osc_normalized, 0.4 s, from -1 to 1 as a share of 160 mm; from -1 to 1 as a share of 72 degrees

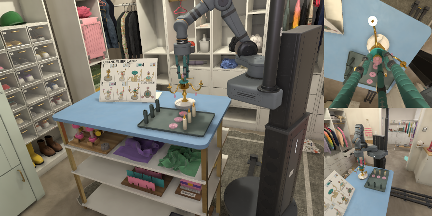R 456 162 187, 1 0 -100, -5 -100 0, 39. Base. Camera -483 1107 599, 71 -57 -41, -65 -75 -9

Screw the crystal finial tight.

[0.000, 0.000, -0.024, 0.000, 0.000, 0.000, 1.00, 0.000, 0.000, 0.000]
